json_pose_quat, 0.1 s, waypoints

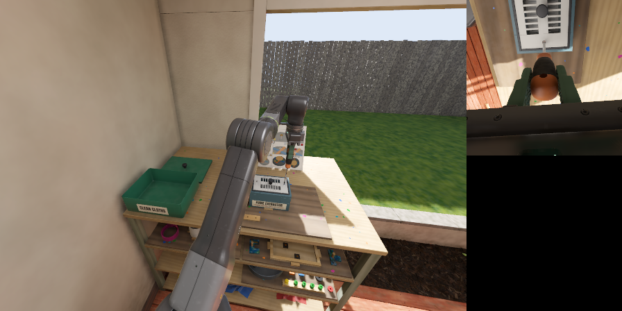R 448 -581 1151, 0 0 -100, 84 -54 0, 31. Camera -87 -42 1577, 77 -36 -52, -43 -90 0
{"arm": {"position": [0.448, -0.581, 1.151], "rotation": [0.000, 0.878, 0.479, -0.002], "gripper": 0.031}}

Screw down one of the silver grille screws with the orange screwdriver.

{"arm": {"position": [0.448, -0.580, 1.147], "rotation": [0.000, 0.872, 0.489, -0.002], "gripper": 0.021}}
